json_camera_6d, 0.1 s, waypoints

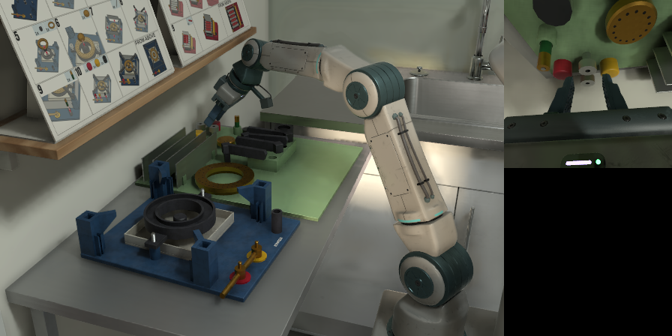R -99 -129 1567, -53 63 57, -41 40 -82, 39. Base. Camera 623, -1 -90 -43
{"arm": {"position": [-0.099, -0.129, 1.567], "rotation": [0.742, 0.669, -0.049, -0.413, 0.399, -0.818], "gripper": 0.039}, "base": [0.000, 0.000, 0.000]}

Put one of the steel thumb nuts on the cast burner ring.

{"arm": {"position": [-0.100, -0.126, 1.568], "rotation": [0.741, 0.670, -0.050, -0.416, 0.399, -0.817], "gripper": 0.039}, "base": [0.000, 0.000, -0.001]}
